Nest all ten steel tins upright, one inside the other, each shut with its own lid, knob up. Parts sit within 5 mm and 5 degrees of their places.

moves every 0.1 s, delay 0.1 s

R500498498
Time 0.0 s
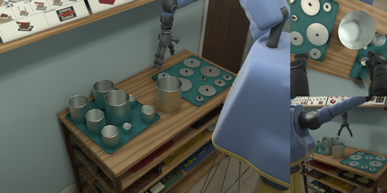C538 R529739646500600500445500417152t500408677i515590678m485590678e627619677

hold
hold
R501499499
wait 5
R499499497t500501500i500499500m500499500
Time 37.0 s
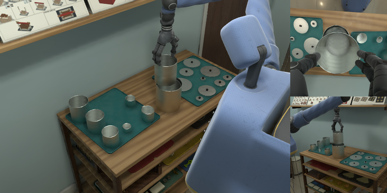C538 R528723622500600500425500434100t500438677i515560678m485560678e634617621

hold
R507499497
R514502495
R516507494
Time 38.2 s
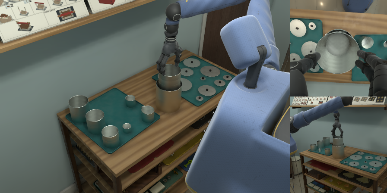C538 R534740620501600500425501434100t500438677i515560678m485560678e638626624

R500535498e495517507
R500534497e496521508
R501531497e500530510
R502525497
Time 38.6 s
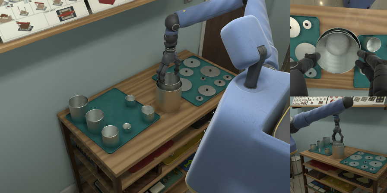C538 R534756620501600500425501434100t500438677i515560678m485560678e635633627

R502518497
R501507497
hold
R500497498
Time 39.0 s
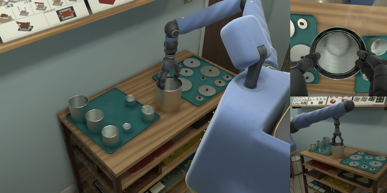C538 R535765619501600500425500434100t500438677i515560678m485560678e635640629

hold
R500499499t500533497
Rt500525499i500481499m500481499
Rt500510500i500493500m500494500
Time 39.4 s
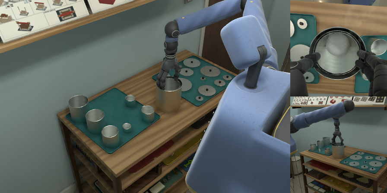C538 R535765619500600500425500434100t500438677i515560678m485560678e635641629

Rt500499500i500502500m500502500
Rt500498500i500503500m500503500
Rm500504500
Rm500502500
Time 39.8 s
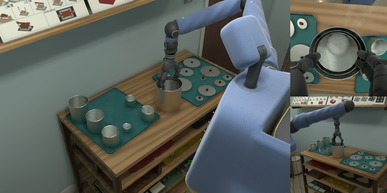C538 R535765619500600500425500434101t500438677i515561678m485561678e635641629

hold
R500498499
R500495498
R500492498
R501489498
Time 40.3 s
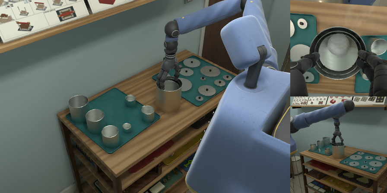C538 R535764619500600500425500434104t500436677i515562679m485562678e635640629

R501487498
R500490498
hold
hold
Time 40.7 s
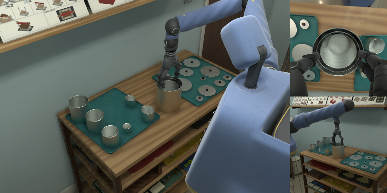C538 R535760619500600500425500434104t500436677i515563678m485562678e636639629

R500499499
R499498499t500496500i500504500m500504500
R491493496500501501500t500488500i500512500m500513500
R479489493501501501500t500487500i500513500
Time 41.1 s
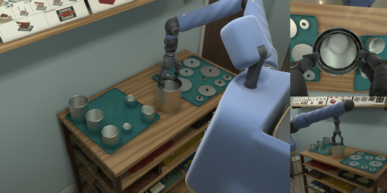C538 R535760619500600500425500434104t500436677i515563678m485562678e636639629

R463490490502500502500m500509499e466488499
R449494487503500502500
R441497486503500503500
R438499485503500504500m500501500
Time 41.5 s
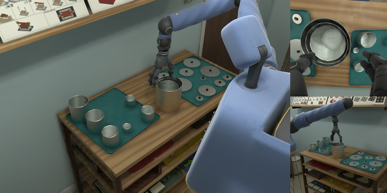C538 R521757616498600503424500434130t500423677i515576679m485575678e622634629

R439501485504500504500e444495494
R439501484505500505500e444496492
R439502484505499505500e446500491
R439503484505499505500e446504489
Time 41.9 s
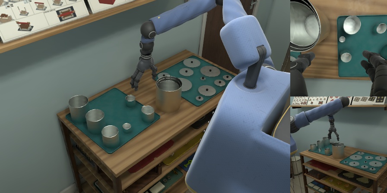C538 R494758611494599508424501435132t500422677i515576679m485576678e597631626

R439503485505500505500e447505487
R438504485505500506500e448506485
R438504485505500506500e448507483
R438504485505500506500e449510482
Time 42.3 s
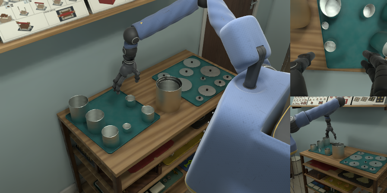C538 R471759607489598514425501434132t500422677i515576679m485576678e573632620

R438503485505500505500e450510480
R439504485505500505500e450511477
R439504485505500505500e451512475
R439505486505500505500e452514473
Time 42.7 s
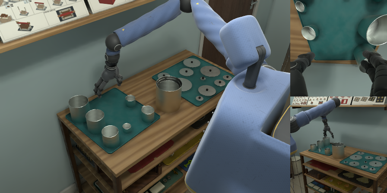C538 R444762601483596520425500434132t500422677i515576679m485576678e551635611

R438504486505500505500e453515471
R439506486504500505500e453518469
R443507487504500504500
R451508489503500503500
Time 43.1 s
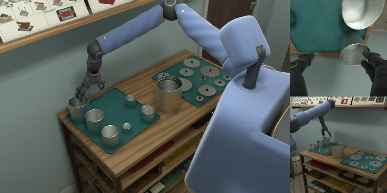C538 R415765595477594526424500435132t500422677i515576679m485576678e530640598

R468510492
R484511497502500502500
R496507500
hold
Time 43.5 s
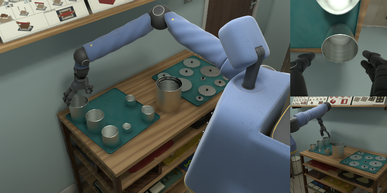C538 R399770592475592529424500435132t500422677i515576679m485576678e518647589

hold
hold
R498504499
R497508499500499500500
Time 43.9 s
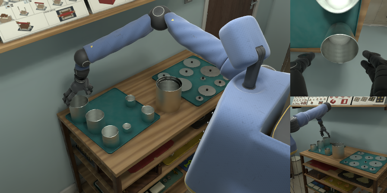C538 R399770592474592530424500435132t500422677i515576679m485576678e518647589

R498511499
R500511499e495510498
R501512499e496509498
R501512498
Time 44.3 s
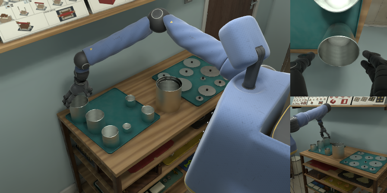C538 R398775592474592529425500434132t500422677i515576679m485576678e517650589

R500513498
R500512498
R500507498
hold
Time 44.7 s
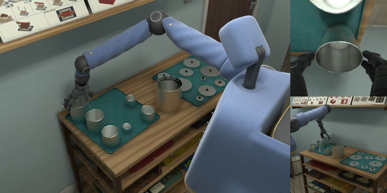C538 R398781592474592529425500434132t500422677i515576679m485576678e516654589

hold
R501498499
hold
hold
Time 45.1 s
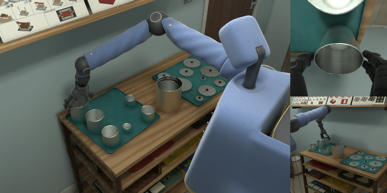C538 R399782592474592529425500434132t500422677i515576679m485576678e516654589

Rt500505500i500496500m500495500
hold
Rm500495500
Rt500502500i500496500m500495500
Rt500502500m500495500
Rt500502500i500496500m500495500
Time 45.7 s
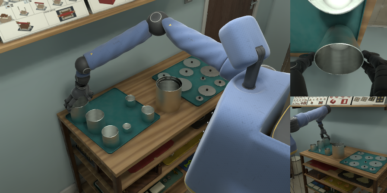C538 R399782592474592529425500434122t500427677i515572678m485571678e516654589

Rt500503500i500496500m500495500
Rt500503500i500496500m500500501
Rt500499500i500496500
Rt500504500m500494500
Rt500518501i500487501m500483500
Rt500532500i500477501m500474500
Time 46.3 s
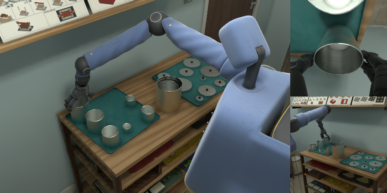C538 R399782592474592529425500434115t500430677i515567678m485566678e516654589

R500497498t500536498i500473500m500472499
R500495498t500537497i500472499m500470499
R501491499
R502485499
R507481503
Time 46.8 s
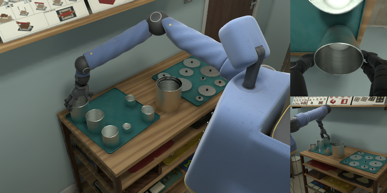C538 R399781592474592529425500434111t500432677i515566678m485566678e516653589

R517480508
R530481515e524485520
R541483518e533483526
R548485518e537485528
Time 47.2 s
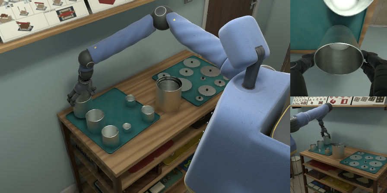C538 R405773596474592529425500434111t500432677i515566678m485566678e523647595

R551487515e540486528
R552488510e541488527
R553489506e541489525
R554490500e540490522
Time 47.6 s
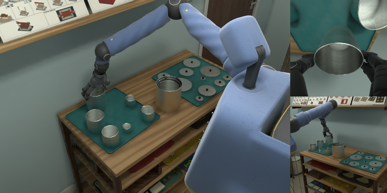C538 R426768603473592529425500434111t500432677i515566678m485566678e541640606

R554491495e538491519
R554493490e536492517
R553494486e533493514
R551497481e529495512
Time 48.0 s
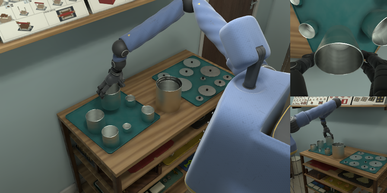C538 R449765601473592529425499434111t500432677i515566678m485566678e558635615

R548501477e524498510
R542507476e516502508
R532514479e508507506
R519517486e501510504
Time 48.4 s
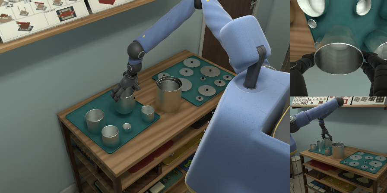C538 R467766594473592529425499434111t500432677i515566678m485566678e569633619

R509518493
R503513496
hold
hold
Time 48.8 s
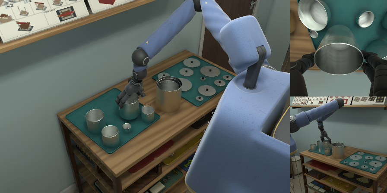C538 R474774589474592529425500434111t500432677i515566678m485566678e568637620

hold
R500498499
R500502499
R500507499e501515505
